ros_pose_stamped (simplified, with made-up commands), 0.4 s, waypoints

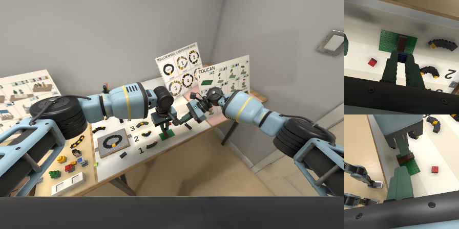R 536 -44 101, -23 76 -60, 96 29 0, 0. L 520 38 69, 0 0 -100, -46 89 0, 14. Base. Head 0 48. Camera 150 0 588, 67 0 -74, 0 -100 0
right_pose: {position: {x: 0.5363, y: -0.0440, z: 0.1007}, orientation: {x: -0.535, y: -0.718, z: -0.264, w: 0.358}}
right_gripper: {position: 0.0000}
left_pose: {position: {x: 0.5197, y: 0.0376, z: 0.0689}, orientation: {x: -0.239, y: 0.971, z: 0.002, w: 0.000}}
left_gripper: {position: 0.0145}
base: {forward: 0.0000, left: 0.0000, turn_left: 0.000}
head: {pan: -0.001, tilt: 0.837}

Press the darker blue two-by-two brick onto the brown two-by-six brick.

right_pose: {position: {x: 0.5363, y: -0.0300, z: 0.0467}, orientation: {x: -0.536, y: -0.720, z: -0.261, w: 0.355}}
left_pose: {position: {x: 0.5200, y: 0.0369, z: 0.0687}, orientation: {x: -0.239, y: 0.971, z: 0.002, w: 0.000}}
left_gripper: {position: 0.0005}
base: {forward: -0.0002, left: -0.0001, turn_left: 0.000}
head: {pan: 0.011, tilt: 0.838}
